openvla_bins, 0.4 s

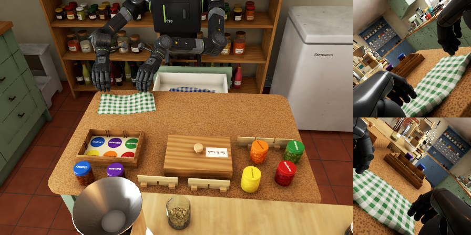R -308 -136 1215, 6 93 35, 6 35 -94, 39, tips 15 20 124, 21 74 125, 4 74 125, -13 76 122, -28 77 109. L -149 -133 1205, -15 94 32, 41 -23 88, 39, tips 15 -20 124, 21 -74 125, 4 -74 125, -12 -75 122, -28 -77 109. Base. Camera 1590, -3 -75 -66

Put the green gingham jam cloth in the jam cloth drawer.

127 137 124 142 129 131 104 128 128 128 128 128 128 128 128 128 128 128 128 128 128 128 129 137 124 127 127 127 101 128 128 128 128 129 128 128 128 128 128 129 128 128 128 128 128 128 128
